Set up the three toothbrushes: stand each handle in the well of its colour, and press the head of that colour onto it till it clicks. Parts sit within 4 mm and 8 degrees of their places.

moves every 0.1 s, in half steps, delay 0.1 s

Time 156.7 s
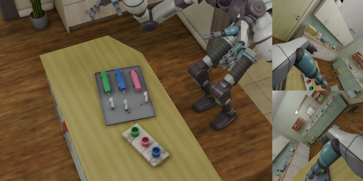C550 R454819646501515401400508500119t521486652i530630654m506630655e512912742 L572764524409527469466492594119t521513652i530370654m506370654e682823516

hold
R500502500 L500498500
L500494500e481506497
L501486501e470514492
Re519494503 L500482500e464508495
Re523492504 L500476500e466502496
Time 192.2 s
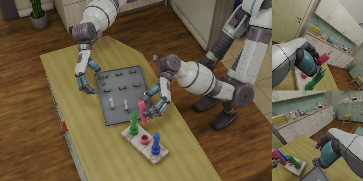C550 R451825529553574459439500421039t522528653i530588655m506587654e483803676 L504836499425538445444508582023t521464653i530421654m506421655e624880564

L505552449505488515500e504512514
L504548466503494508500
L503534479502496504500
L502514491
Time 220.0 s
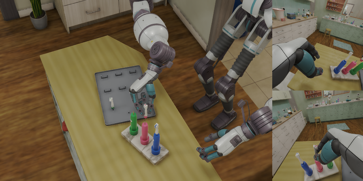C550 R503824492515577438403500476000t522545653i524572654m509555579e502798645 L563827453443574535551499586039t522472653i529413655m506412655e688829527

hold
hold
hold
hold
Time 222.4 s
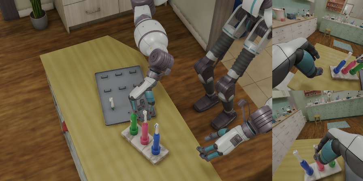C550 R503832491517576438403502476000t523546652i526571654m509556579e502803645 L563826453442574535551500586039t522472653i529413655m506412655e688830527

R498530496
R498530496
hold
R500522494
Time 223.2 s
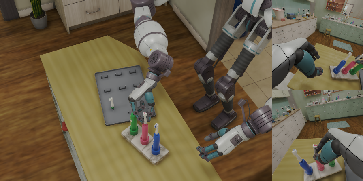C550 R503833491518576438403503476000t524545652i526571654m509556579e502804645 L563826453442574535551500586039t522472653i529413655m506412655e688830527

R500500497t500504499i500496499
R500500500t501500500i501500500
Rt501499500i501501500
Ri500501500
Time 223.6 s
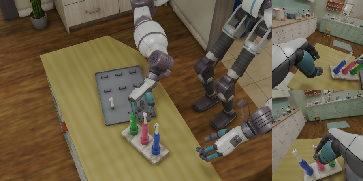C550 R503833491517576438403502476000t524544653i526573655m509556579e502804645 L563826453443574535551500586039t522472653i529413655m506412655e688830527

Rt500499500
Rt500498500i499502500
Rt500493500i499507500m500499504
Rt499492500i498509500m500498508
Rt498494500i498506500m500498509
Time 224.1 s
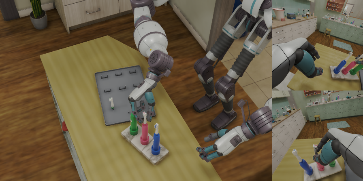C550 R503833491517576438403502476009t523538653i524579654m509555582e502804645 L563826453443574535551500586039t522472653i529413655m506412655e688830527

Ri499502500m500499509
Rm500500503
Rm500500503
R498492506m499501503
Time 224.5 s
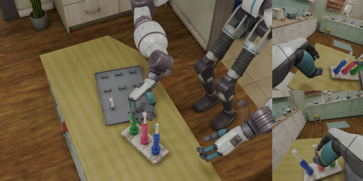C550 R503833491517576438403502476012t522535653i523581654m509554590e502804645 L563826453443574535551500586039t522472653i529413655m506412655e688830527

R495480514e488486513
R492460527e479476524
R485450538500498500500m500500501e472474531
R470464551500490500500e458484556
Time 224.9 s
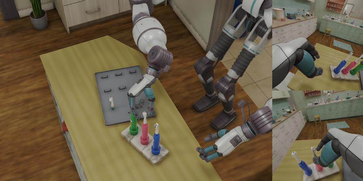C550 R501826496517576438403502475012t522535653i524581654m508554593e498801649 L563826453442574535551500586039t522472653i529413655m506412655e688829527

R451488561500482500500
R433520569501474499500
R425540570501468499500e450530595
R421550569499464499500e455530596
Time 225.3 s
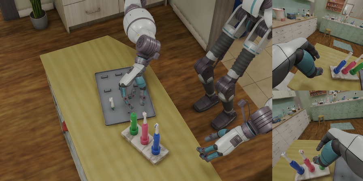C550 R490828509527577442408502460012t522535653i524581654m508554593e488803665 L563826453442574535551500586039t522472653i529413655m506412655e688829527

R421550569499462499500e463528590
R422550570499464499500e471528581
R423548568499464501500e477526571
R423552568499464501500
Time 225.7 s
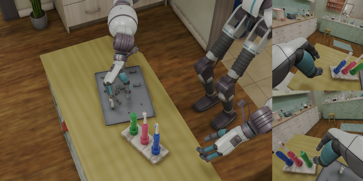C550 R475838523540576450421501438012t522535653i524581654m508554593e482808682 L563826453442574535551500586039t522472653i529413655m506412655e688829527

R422550567500464500500
R422550567499464499500
R423550566499466499500
R427556564500466500500
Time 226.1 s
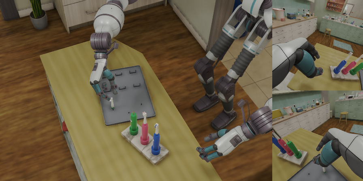C550 R460848537552576461439501421012t522535653i524581654m508554593e482817689 L563826453442574535551500586039t522472653i529413655m506412655e688830527

R434558559499468501500
R457564542499474501500e513530485
R480568522500482500500e513524482
R499554507
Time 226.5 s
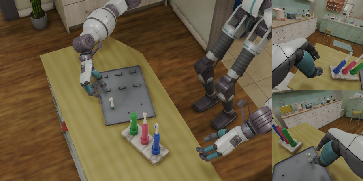C550 R451860547558576470454500411012t522535653i524581654m508554593e484824687 L563826453443574535551500586039t522472653i529413655m506412655e688829527

R506540500
R505516497
hold
hold
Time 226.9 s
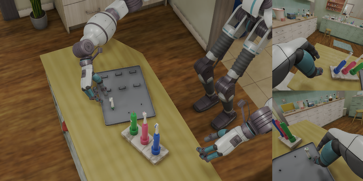C550 R452866547558576471455500411012t522535653i524581654m508554593e485826686 L563826453443574535551500586039t522472653i529413655m506412655e688830527

hold
R508506494501498501500
R518512489
R527518484
R530520484499500501500
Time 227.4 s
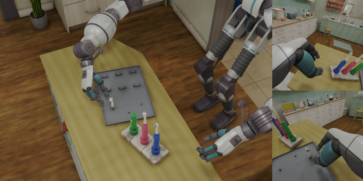C550 R454867546558577472456501410012t522535653i524581654m508554593e486827685 L563826453443574535551500586039t522472653i529413655m506412655e688830527

R533520484
R529520486
R526518489
R521514489
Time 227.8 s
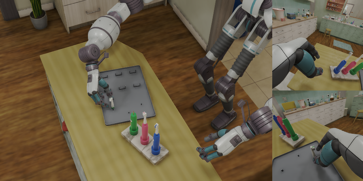C550 R460871542558577472456500410012t522535653i524581654m508554593e487830685 L563826453443574535551500586039t522472653i529413655m506412655e688830527

R511508494
R504502498
hold
Rt500503500i500498500
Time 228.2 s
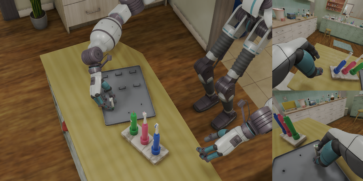C550 R462873541557577472456500410012t522535653i524581654m508554593e487831685 L563826453443574535551500586039t522472653i529413655m506412655e688830527

Rt500504500i500497500
hold
Rt500504500i500497500
Ri500497500
Rt499503500i500497500
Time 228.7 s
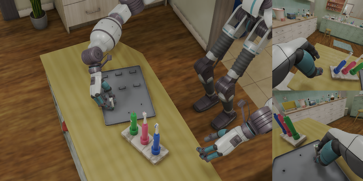C550 R462873541557577472456500410004t522541653i524577655m508554593e487831685 L563826453443574535551500586039t522472653i529413655m506412655e688830527

Rt499503500i500496500
Rt499503500
Rt500504500i500496500
Rt500504500i500496500
Rt500501500i500499500
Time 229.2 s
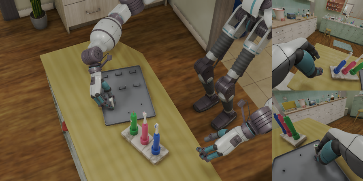C550 R462873541557577472456500410000t521544653i524573655m508554593e487831685 L563826453443574535551500586039t522472653i529413655m506412655e688830527

Rt501505498i501495498m500500498
Rt501509497i501491497m500499496
Rt502511496i502490496
R500494500t501511497i502490497m500500496
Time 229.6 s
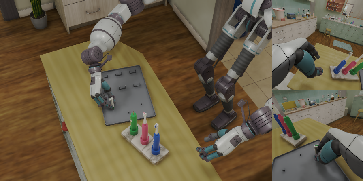C550 R462873541557577472456500410000t521545653i524572655m508554590e487831685 L563826453443574535551500586039t522472653i529413655m506412655e688830527

R501482499m500500496
R501460499500502500500m500500496e489474506
R503440500500506500500m500500496
R507424495500516500500
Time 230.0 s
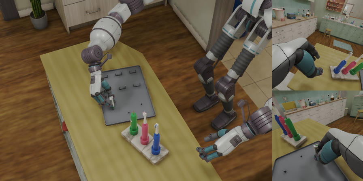C550 R463867541557577471455500411000t521545653i525572655m508554586e485827686 L563826453443574535551500586039t522472653i529413655m506412655e688829527

R519420482500528500500i501489497m500500496
R531424468500534500500
R537432458500538500500m500500497
R541442454500538500500t502510497m500501497e488442492
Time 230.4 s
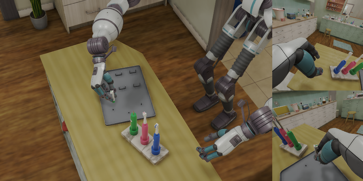C550 R466852536551577461439500421000t521545653i524572655m508554581e481817690 L563826453442574535552500586039t522472653i529413655m506412655e688829527

R541444454500538500500
R541446454500538500500
R541444454500540500500
R542444452500540500500
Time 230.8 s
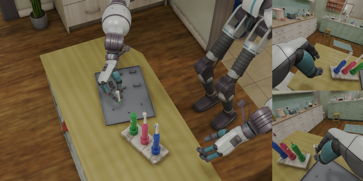C550 R474841526538577449420500440000t521545653i524572655m508555579e481808684 L563826453443574535551499586039t522472653i529413655m506412655e688830527

R541444451500540500500
R542446449500540500500e524470431
R544446448499540501500e529466422
R546454445500536503500e536468417
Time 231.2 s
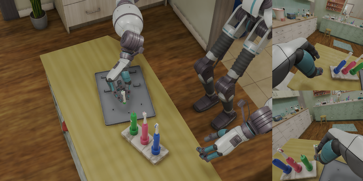C550 R482829516523576440407500464000t521545653i524572655m508555579e486802671 L563826453443574535551499586039t522472653i529413655m506412655e688829527

R548472443501530501500e543478412
R541486448503522500500e541486427
R529502461e531496447
R516510479e517502472
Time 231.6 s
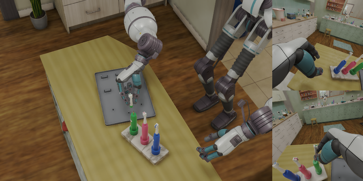C550 R490823505511577437402500482000t521545653i524572655m508555579e493799657 L563826453443574535551499586039t522472653i529413655m506412655e688829527

R504506493e506502490
Re501500499
hold
hold
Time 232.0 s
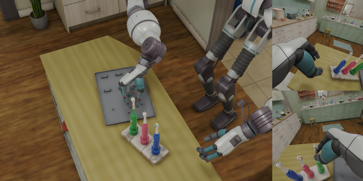C550 R491824504511577437401499483000t521545653i524572655m508555579e494799656 L563826453443574535552500586039t522472653i529413655m506412655e688829527

R501502499
hold
R501502499
hold
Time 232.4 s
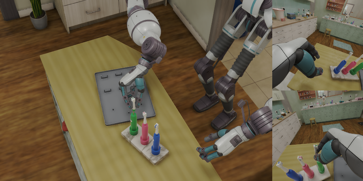C550 R491825503511577437401499483000t521545653i524572655m508555579e494800655 L563826453443574535551500586039t522472653i529413655m506412655e688829527

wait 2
R497502500499500499500t503515495i503485494m500501500
R496506502t503517494i503483493
R496510502t503519494i503482493
R497510500499500499500
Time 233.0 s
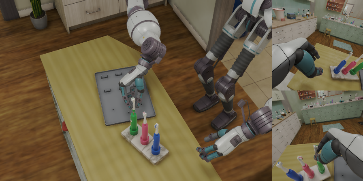C550 R491825504511577437401500483000t521545653i525571654m508556579e494801656 L563826453443574535551500586039t522472653i529413655m506412655e688829527

R500512500
R500512500
R500512500
R500512500
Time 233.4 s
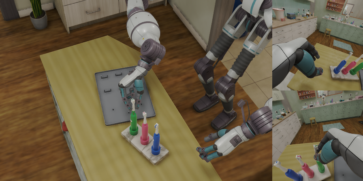C550 R491828504511576436401500483000t521545653i524571654m509556579e494802656 L563826453443574535551500586039t522472653i529413655m506412655e688829527

R500512500
R500512500
R500516500
R499520499e500502500
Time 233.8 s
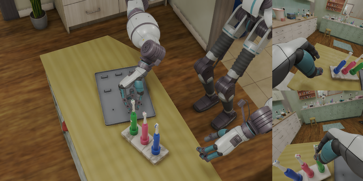C550 R491829504511576436401500483000t522545653i524571654m509556579e494804656 L563826453442574535551500586039t522472653i529413655m506412655e688829527

R499522499
R499520499
R500520500
R499524499
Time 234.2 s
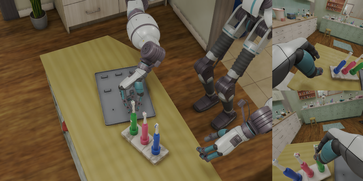C550 R491831504511576436402500483000t522545653i524571654m509556579e494804657 L563826453442574535551500586039t522472653i529413655m506412655e688829527

R500528497
R498530496
R498530496
hold
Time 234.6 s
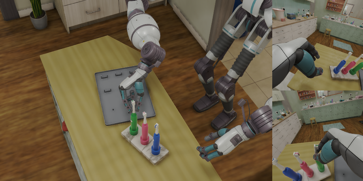C550 R491832504511575435402500483000t524545653i525571654m509556579e494805657 L563826453442574535551500586039t522472653i529413655m506412655e688829527

hold
R500516497
hold
R500512497
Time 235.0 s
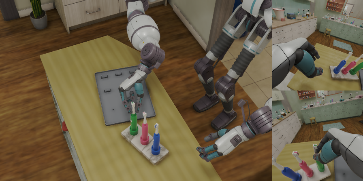C550 R491833504511576435401500483000t524545653i524571654m509556579e494805657 L563826453442574535551500586039t522472653i529413655m506412655e688829527

R500504497500500500500
R499498499t499510497i501491497
Rt501500500i501500500
Rt501499500i500501500
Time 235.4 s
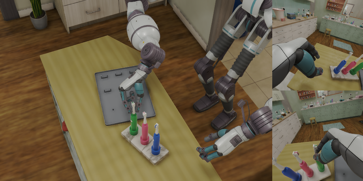C550 R490833504511576435401500483000t523544653i524571654m509556579e494805657 L563826453443574535551499586039t522472653i529413655m506412655e688829527

hold
Rt500500499i499500500
Rt501499500i500501500
Rt500495500i499505500m500500501
Rt499491500i499509500m500501504
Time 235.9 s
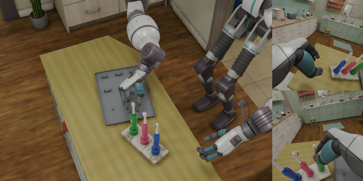C550 R491833504511576436401500483003t524541653i524574654m509556579e494805657 L563826453443574535551500586039t522472653i529413655m506412655e688829527

Rt498493500m500499508
Rt498497500i499504500m500496507
Rm500499507
Rm500500506
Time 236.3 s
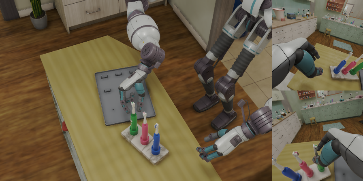C550 R491833504511576435401500483012t522535653i523581655m509553587e494805657 L563826453443574535551500586039t522472653i529413655m506412655e688829527

R499496504
R498490511
R495476527m500500502e483486525
R493462544e474478538
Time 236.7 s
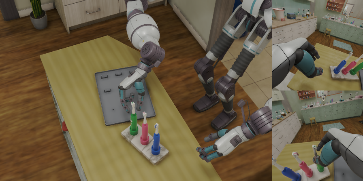C550 R490831506511576435401500483012t522535653i523581655m509554592e492804659 L563826453442574535551499586039t522472653i529413655m506412655e688829527

R488448562t499496500i499503500e466478556
R485444577t499493500i499507500e463480566
R484444582t500490500i499510500e463478572
R486450579t500489500i499511500e466474571
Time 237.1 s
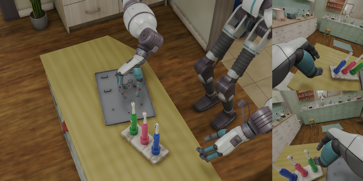C550 R487820521511575435401500483022t521529654i522588655m509554593e485800672 L563826453442574535551500586039t522472653i529413655m506412655e688829527

R490460563t500489500i499511500e474478560
R493474544
R494486524
Ri500501500
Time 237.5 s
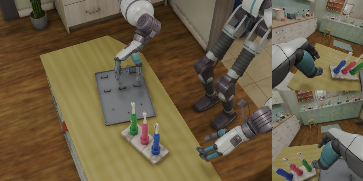C550 R486814531511575435401500483037t521518654i521598655m509554593e481797681 L563826453442574535551500586039t522472653i529413655m506412655e688830527

R499500501
hold
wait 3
R499498501
hold
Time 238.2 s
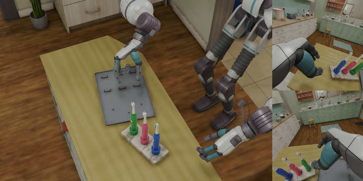C550 R486814531511576435402500483038t521518654i521598655m509554593e481797681 L563826453443574535551500586039t522472653i529413655m506412655e688830527

hold
hold
hold
hold
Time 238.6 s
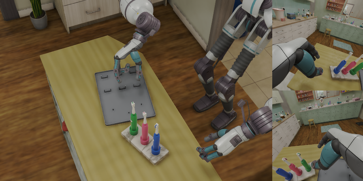C550 R486813531511576435402500483038t521518654i521598655m509554593e481797681 L563826453443574535551500586039t522472653i529413655m506412655e688830527

hold
hold
hold
hold
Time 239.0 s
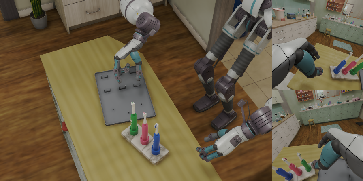C550 R486813531511576435402500483038t521518654i521598655m509554593e481797681 L563826453443574535551500586039t522472653i529413655m506412655e688830527

hold
hold
hold
hold
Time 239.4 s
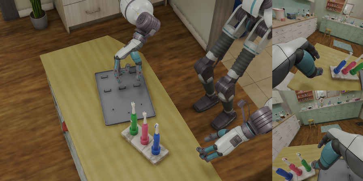C550 R486813531511576435402500483038t521518654i521598655m509554593e481797681 L563826453443574535551500586039t522472653i529413655m506412655e688830527

done
